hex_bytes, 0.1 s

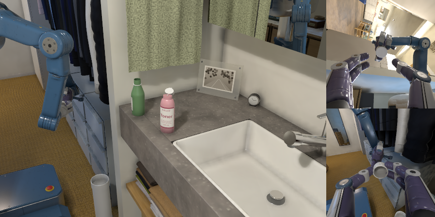R -474 673 1358, -6 17 98, 100 -1 7, 24, tips 0 -23 144, 12 17 147, -12 19 146. L -490 685 1416, 10 -18 -98, 24 -95 20, 51, tips 0 34 145, 12 -33 146, -12 -33 147. Camera 1495, 0 45 89, 100 0 0

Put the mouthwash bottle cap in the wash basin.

81390370874A80A7F5EEF8008008008008008008007F37F48008008008008008009A4800800800800800800800800800
